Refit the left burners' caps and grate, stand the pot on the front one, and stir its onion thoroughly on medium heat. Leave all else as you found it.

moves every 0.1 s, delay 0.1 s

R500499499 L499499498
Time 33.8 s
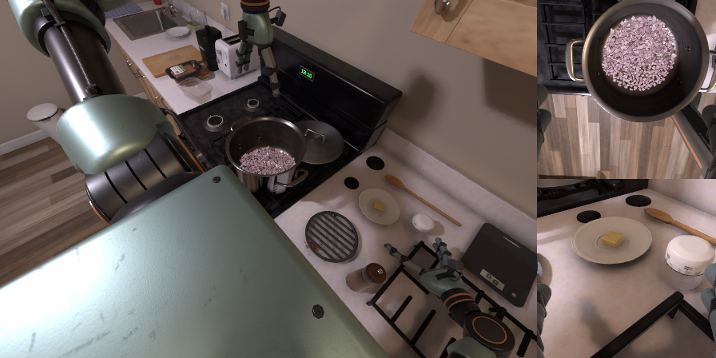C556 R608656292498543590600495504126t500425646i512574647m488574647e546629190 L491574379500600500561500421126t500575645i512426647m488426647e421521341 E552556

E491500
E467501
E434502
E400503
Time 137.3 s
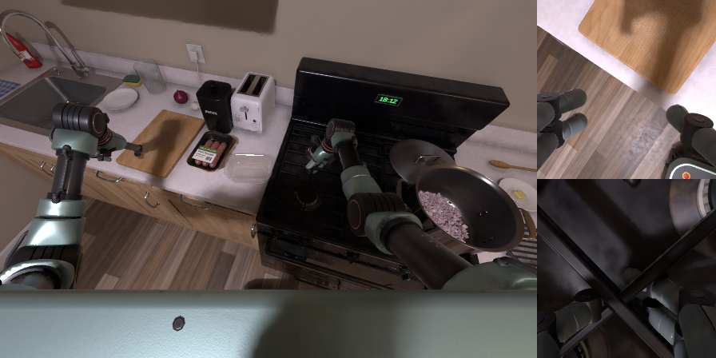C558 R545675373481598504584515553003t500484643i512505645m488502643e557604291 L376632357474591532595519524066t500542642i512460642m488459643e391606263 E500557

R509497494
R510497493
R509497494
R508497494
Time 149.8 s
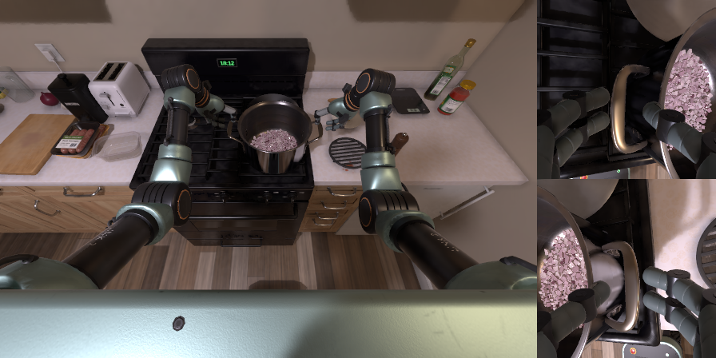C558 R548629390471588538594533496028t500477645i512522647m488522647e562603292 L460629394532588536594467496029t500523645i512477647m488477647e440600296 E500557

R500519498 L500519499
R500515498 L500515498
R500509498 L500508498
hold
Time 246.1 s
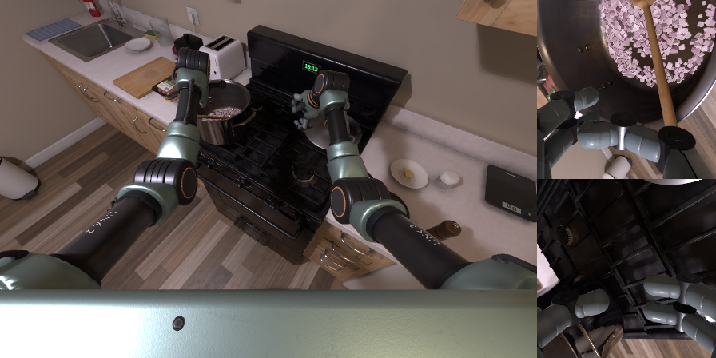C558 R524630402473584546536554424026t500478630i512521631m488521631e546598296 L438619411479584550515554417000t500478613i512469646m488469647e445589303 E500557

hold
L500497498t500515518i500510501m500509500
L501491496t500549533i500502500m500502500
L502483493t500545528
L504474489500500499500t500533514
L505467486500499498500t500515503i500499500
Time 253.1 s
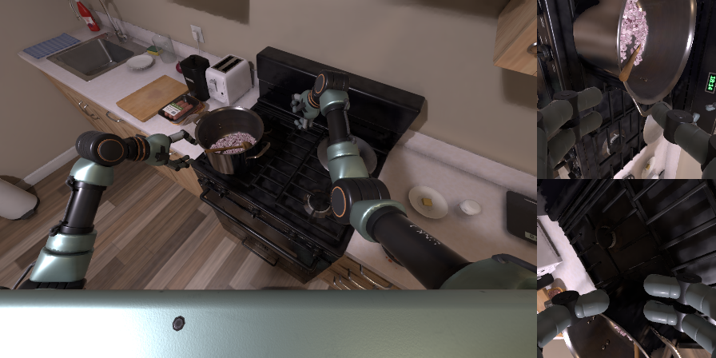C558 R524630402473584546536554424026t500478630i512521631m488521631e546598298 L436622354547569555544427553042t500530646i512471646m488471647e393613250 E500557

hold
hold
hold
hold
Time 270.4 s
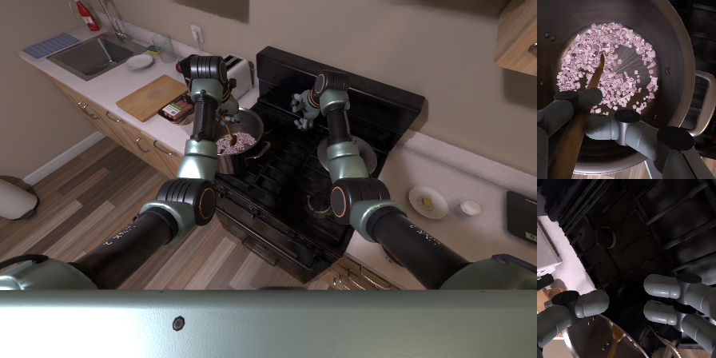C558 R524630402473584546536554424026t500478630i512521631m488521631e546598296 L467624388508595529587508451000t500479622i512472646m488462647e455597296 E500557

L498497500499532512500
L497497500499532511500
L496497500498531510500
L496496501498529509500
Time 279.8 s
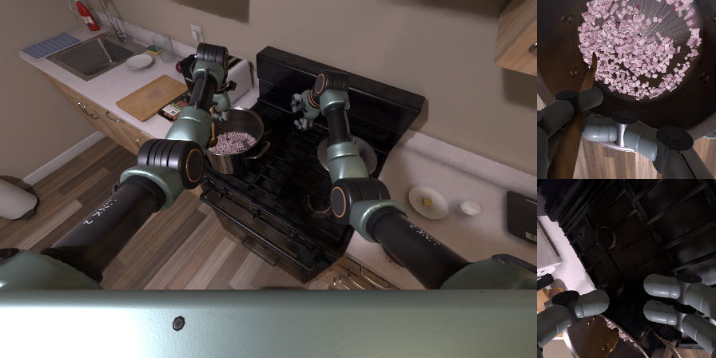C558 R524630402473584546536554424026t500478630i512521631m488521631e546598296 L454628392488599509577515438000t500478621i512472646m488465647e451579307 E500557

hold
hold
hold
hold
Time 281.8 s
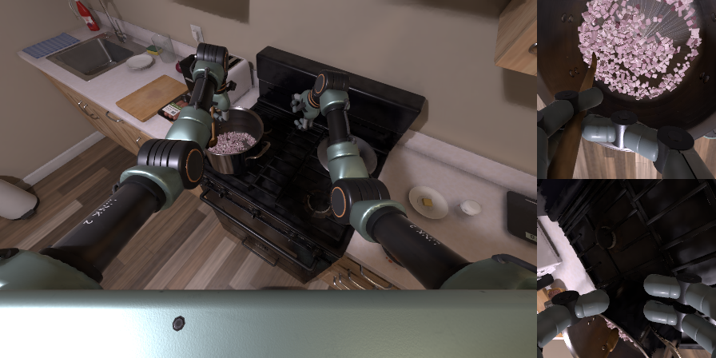C558 R524630402473584546536554424026t500478630i512521631m488521631e546598296 L454628392488599509577515438000t500477620i512472646m488465647e451579307 E500557

hold
hold
hold
hold
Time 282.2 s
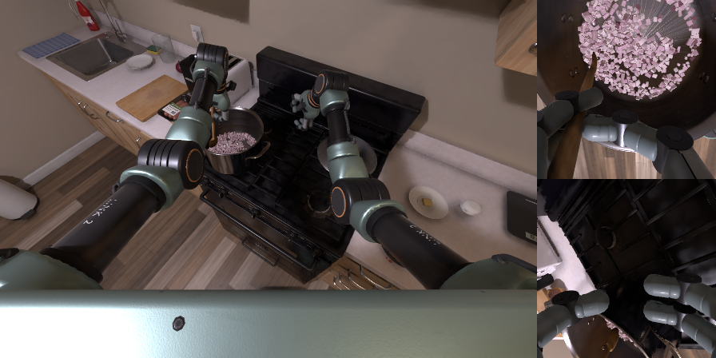C558 R524630402473584546536554424026t500478630i512521631m488521631e546598296 L454628392488599509577515438000t500478621i512472646m488465647e451579307 E500557

hold
hold
hold
hold
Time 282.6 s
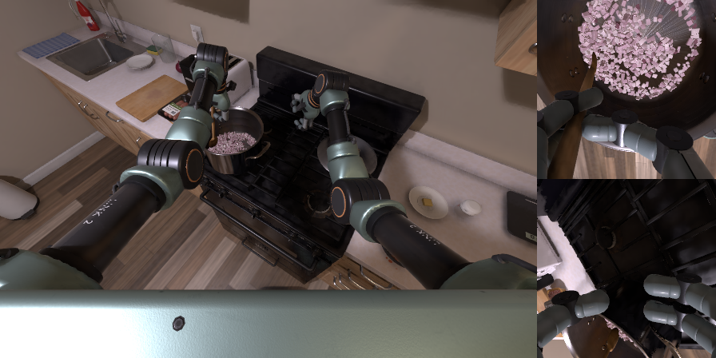C558 R524630402473584546536554424026t500478630i512521631m488521631e546598296 L454628392488599509577515438000t500477621i512472646m488465647e451579307 E500557

hold
hold
hold
hold
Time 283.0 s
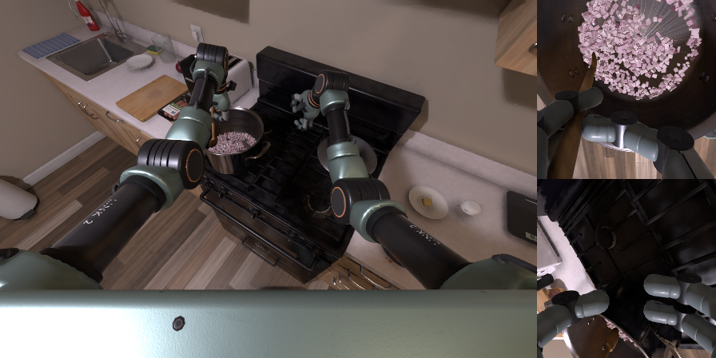C558 R524630402473584546536554424026t500478630i512521631m488521631e546598296 L454628392488599509577515438000t500477620i512472646m488465647e451579307 E500557

hold
hold
hold
hold
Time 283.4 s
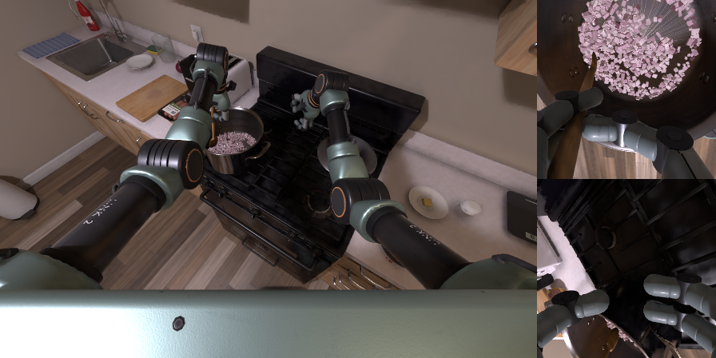C558 R524630402473584546536554424026t500478630i512521631m488521631e546598296 L454628392488599509577515438000t500478621i512472646m488465647e451579307 E500557

hold
hold
hold
hold
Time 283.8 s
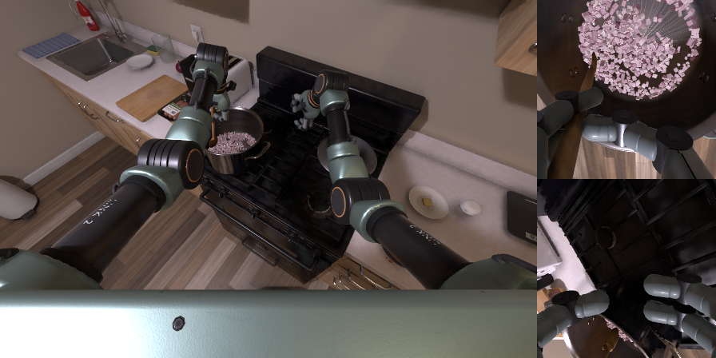C558 R524630402473584546536554424026t500478630i512521631m488521631e546598296 L454628392488599509577515438000t500477621i512472646m488465647e451579307 E500557

hold
hold
hold
hold
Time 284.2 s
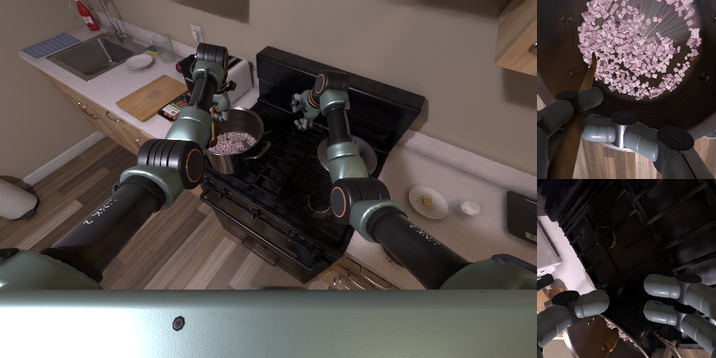C558 R524630402473584546536554424026t500478630i512521631m488521631e546598296 L454628392488599509577515438000t500477620i512472646m488465647e451579307 E500557

hold
hold
hold
hold
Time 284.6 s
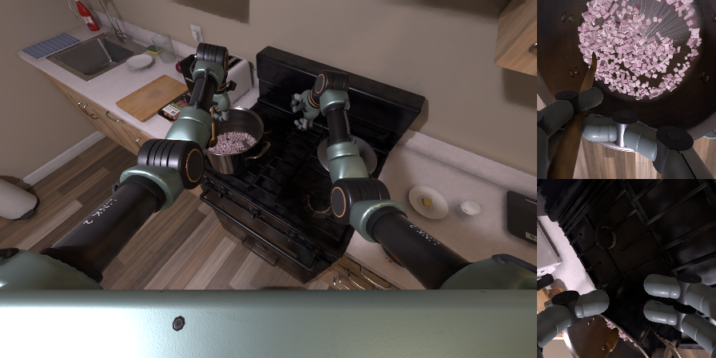C558 R524630402473584546536554424026t500478630i512521631m488521631e546598296 L454628392488599509577515438000t500478621i512472646m488465647e451579307 E500557

hold
hold
hold
hold
hold
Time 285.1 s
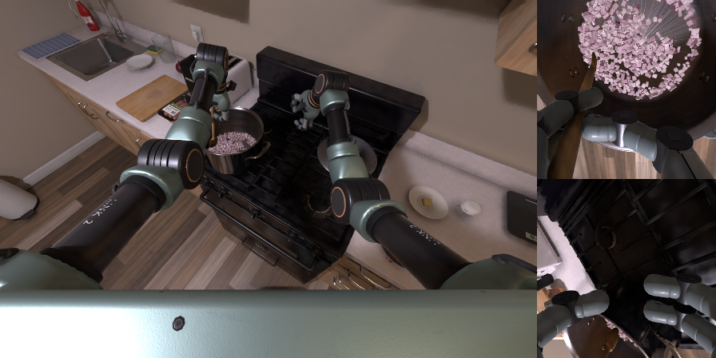C558 R524630402473584546536554424026t500478630i512521631m488521631e546598296 L454628392488599509577515438000t500477621i512472646m488465647e451579307 E500557

hold
hold
hold
hold
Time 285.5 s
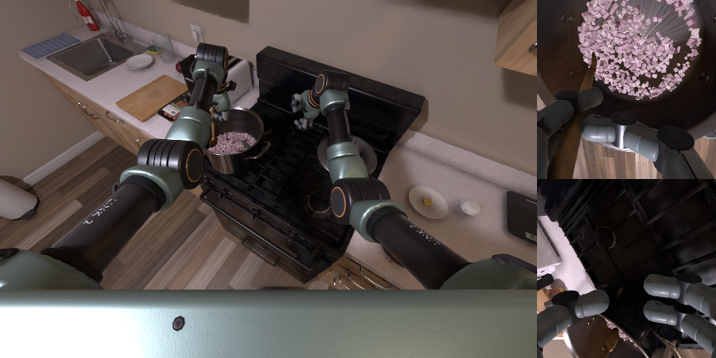C558 R524630402473584546536554424026t500478630i512521631m488521631e546598296 L454628392488599509577515438000t500477620i512472646m488465647e451579307 E500557

L505498488495500500500
L512499479491499501500
L518498475489499502500
L520498476490499503500
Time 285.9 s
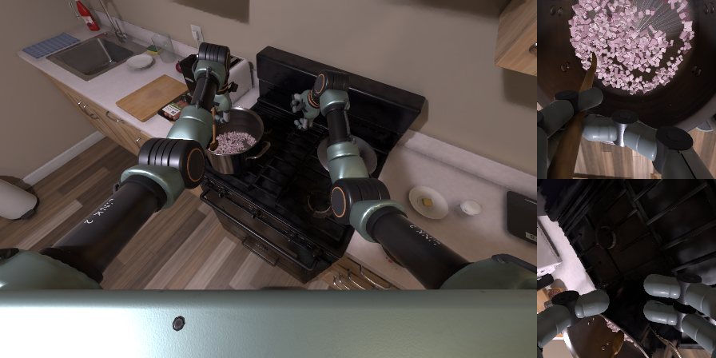C558 R524630402473584546536554424026t500478630i512521631m488521631e546598296 L457628388488599502577511437000t500478621i512472646m488465647e452579307 E500557

L521497479492499502500
L523497480493499500500
L524496483494499497500
L525495486494499495500
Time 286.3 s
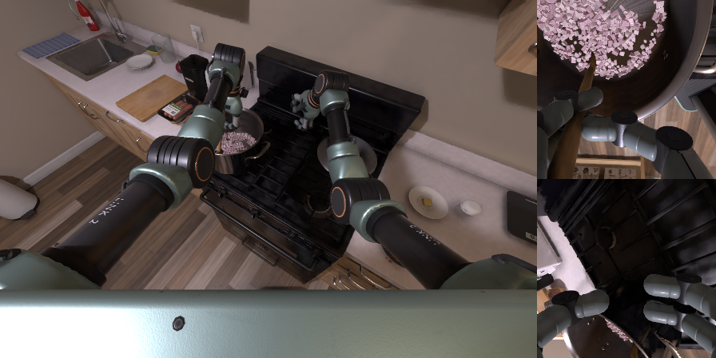C558 R524630402473584546536554424026t500478630i512521631m488521631e545598296 L465627380485598490578506437000t500477620i512472646m488465647e457577307 E500557

L524494491496499493500
L521493495498499492500
L517493500500500490500
L512493505502500488500
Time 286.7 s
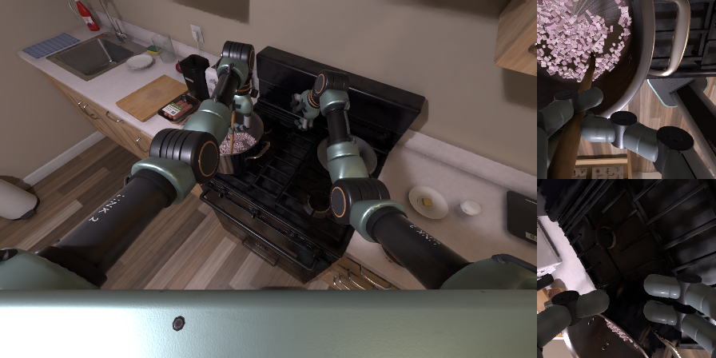C558 R524630402473584546536554424026t500478630i512521631m488521631e545598296 L476625377495599484578494438000t500477620i512472646m488465647e459572308 E500557

L502494511504500486500
L493495514506499485500
L483497517508499485500
L476500518508500487500
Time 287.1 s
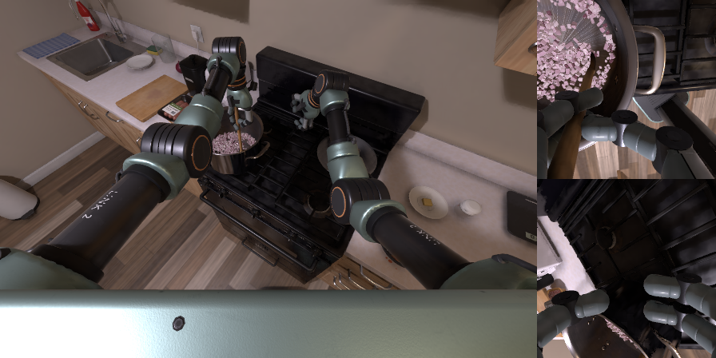C558 R524630402473584546536554424026t500478630i512521631m488521631e545598296 L478624382512599489577484438000t500477620i512472646m488465647e455572309 E500557

L470501517508500491500
L470500514508500496500
L472501508506499501500
L477500501503499506500
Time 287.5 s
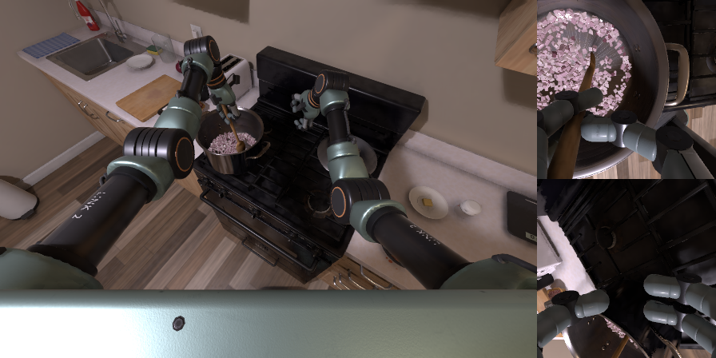C558 R524630402473584546536554424026t500478630i512521631m488521631e546598296 L466624390525597501574481436000t500477620i512472646m488465647e445575310 E500557

L484500494501499510500
L493499489499500513500
L505500485497500515500
L514501481495499516500
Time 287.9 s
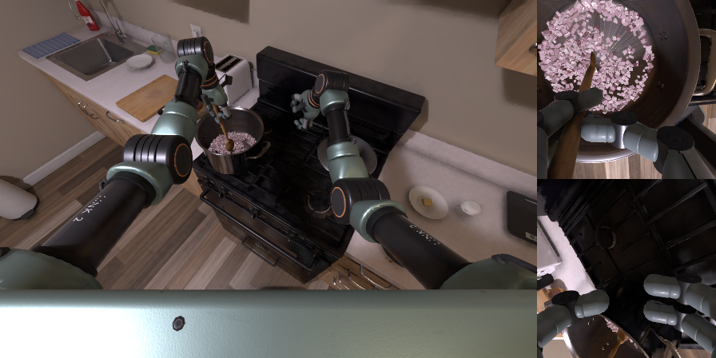C558 R524630402473584546536554424026t500478630i512521631m488521631e546598296 L460625389514599502577491436000t500477620i512472646m488465647e446578309 E500557

L522502478493499514500
L527501478492499510500
L529499480493500506500
L528498483494500501500
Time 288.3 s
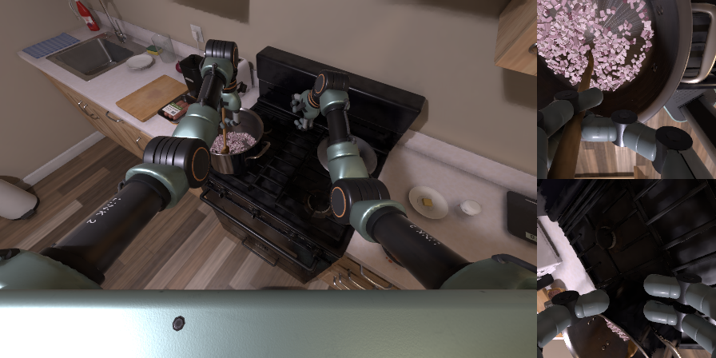C558 R524630402473584546536554424026t500478630i512521631m488521631e545598296 L468626382495600493578500437000t500477620i512472646m488465647e455577307 E500557

L526497488495500496500
L523495493497499493500
L517494499500499490500
L512493504502500488500
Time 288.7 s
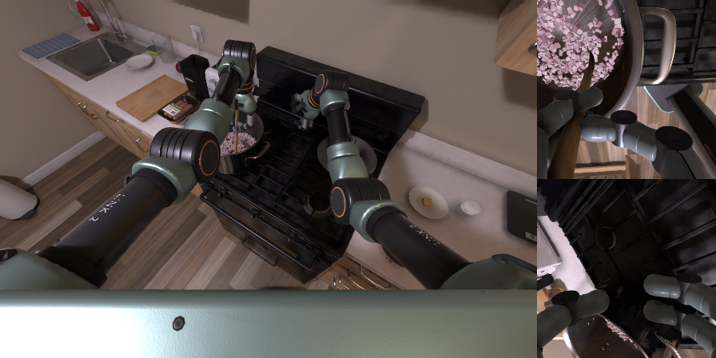C558 R524630402473584546536554424026t500478630i512521631m488521631e545598296 L479625378498599486578493438000t500477620i512472646m488465647e460572308 E500557

L504495509504500487500
L498497513505500486500
L490499516507500487500
L485500518508499489500
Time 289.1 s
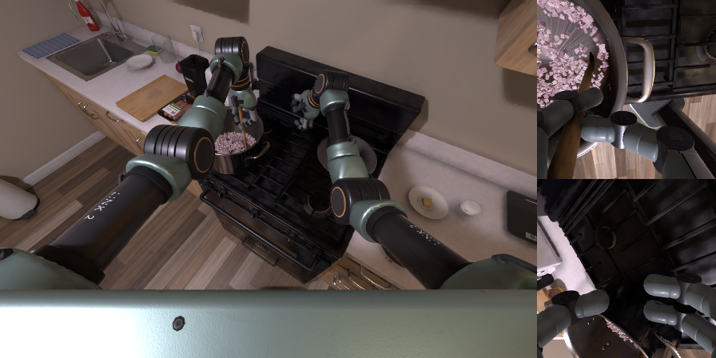C558 R524630402473584546536554424026t500478630i512521631m488521631e545598296 L482624382515598490576482437000t500477620i512472646m488465647e456572309 E500557

L480502518509499491500
L477502517509499493500
L475502515508500497500
L474502512507500500500
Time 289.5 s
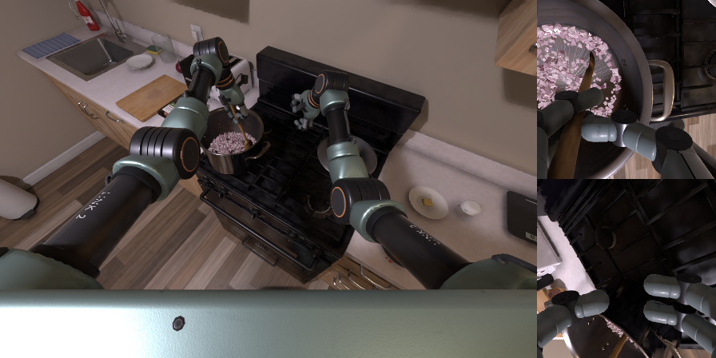C558 R524630402473584546536554424026t500478630i512521631m488521631e546598296 L475624391528596502574479436000t500477620i512472646m488465647e449574310 E500557

L475500507505499503500
L476500502504499507500
L485499494501499511500
L496499488499499514500
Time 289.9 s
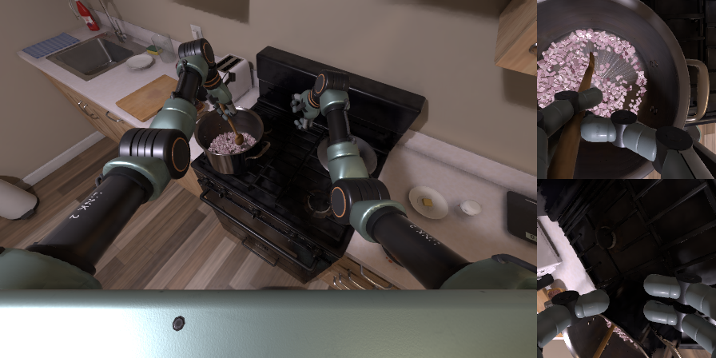C558 R524630402473584546536554424026t500478630i512521631m488521631e546598296 L465625395525596509575487435000t500477620i512472646m488465647e445575310 E500557

L511499483497499516500
L522500479495499516500
L530500479494499514500
L531499482494499510500
